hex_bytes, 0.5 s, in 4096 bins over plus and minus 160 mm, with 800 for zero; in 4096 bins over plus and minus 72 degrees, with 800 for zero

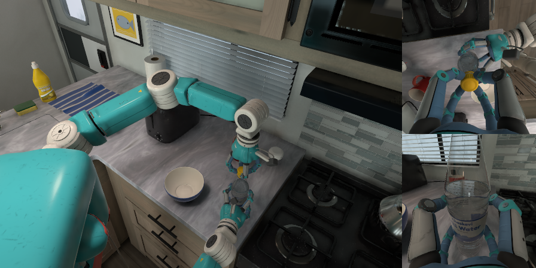R 142 736 539, 37 11 92, 63 69 -34, 77, tips 0 -47 124, 41 0 123, 0 44 123, -45 0 123. L 135 605 537, 0 100 1, -2 1 -100, 24, tips 0 19 120, 18 0 120, 0 -18 120, -19 0 120. Camera 819, 1 65 76, 100 -1 0

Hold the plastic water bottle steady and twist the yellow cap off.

8008008008008008008098007F37FF80080D7FF8007F47FF8018068008038007987FD7FD52DED6800800800800800800800800800800800800
